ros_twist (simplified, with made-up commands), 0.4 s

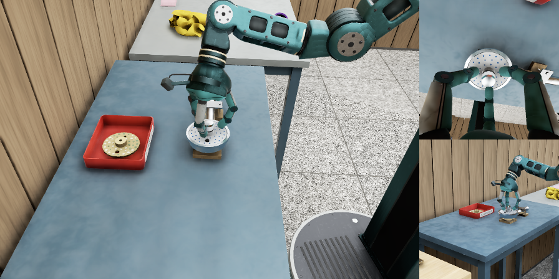R 582 -78 81, 0 -1 -100, -52 -86 1, 44, tips 0 -30 152, 26 15 152, -26 15 152. Base. Camera 719 576 606, -16 -74 -65, -98 19 2

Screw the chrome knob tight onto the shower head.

twist: {linear: {x: -0.001, y: 0.001, z: 0.001}, angular: {x: 0.01, y: -0.01, z: 1.84}}
gripper: {position: 0.029}
thumb: {thumb_x: 0.000, thumb_y: 0.025, thumb_z: 0.002}
index: {index_x: -0.025, index_y: -0.014, index_z: 0.000}
middle: {middle_x: 0.022, middle_y: -0.013, middle_z: 0.003}
cmd_vel: {linear: {x: 0.000, y: 0.000}, angular: {z: 0.000}}
